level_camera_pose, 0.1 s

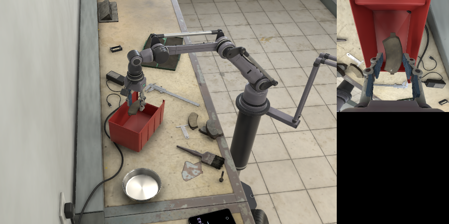R -97 1087 1173, 0 100 -1, -89 0 45, 47. Camera 1247, 3 69 72, 100 -4 0
R476772543500600499411500545047

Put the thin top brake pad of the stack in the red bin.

R477775543500600499411500545037
